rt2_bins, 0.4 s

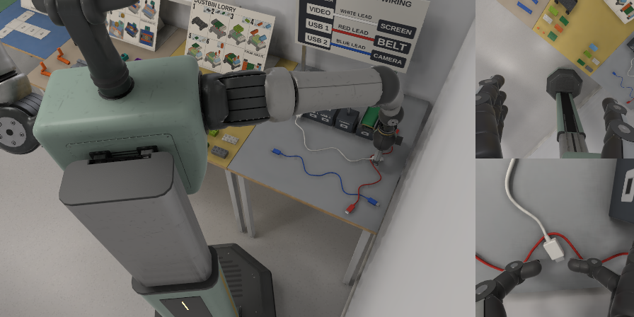R 316 -706 737, 1 -4 -100, 84 -54 3, 31, tips 0 -25 129, 23 101 131, 0 24 130, -23 102 129. L 533 184 1386, 0 0 -100, 0 -100 0, 126, tips 0 76 145, 23 -74 147, 0 -74 147, -23 -74 147. Base. Camera -489 -248 1938, 58 4 -81, -6 -99 -10

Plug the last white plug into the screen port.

0 130 127 127 128 128 128 192 128 128 128 128 128 128 128 128 128 128 128 128 128 128 128 128 128 128 0 128 128 128 128 128 128 128 128 128 128 128 128 128 128 128
